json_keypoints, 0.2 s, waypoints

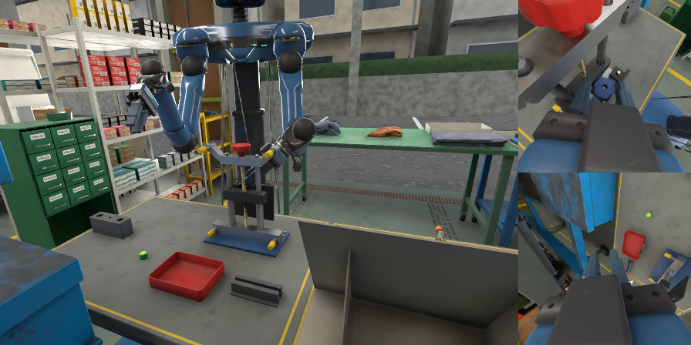R 622 -263 1122, 73 -6 -68, -68 6 -73, 22. L 572 64 940, 16 -77 -62, -98 -17 -4, 44. Base. Camera 1414 147 1231, -95 -6 -31, -5 100 -4
{"right": {"points": [534.5, -256.2, 1203.7, 636.0, -264.6, 1136.9, 607.4, -262.1, 1106.3]}, "left": {"points": [552.8, 155.8, 1014.4, 540.3, 58.5, 938.1, 603.6, 69.4, 940.9]}, "base": [0.0, 0.0, 0.000]}

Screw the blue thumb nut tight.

{"right": {"points": [533.5, -255.9, 1203.6, 635.0, -264.2, 1136.8, 606.4, -261.7, 1106.2]}, "left": {"points": [502.9, 129.2, 1011.4, 546.5, 39.5, 937.4, 592.8, 84.0, 938.6]}, "base": [-0.6, 0.1, -0.001]}
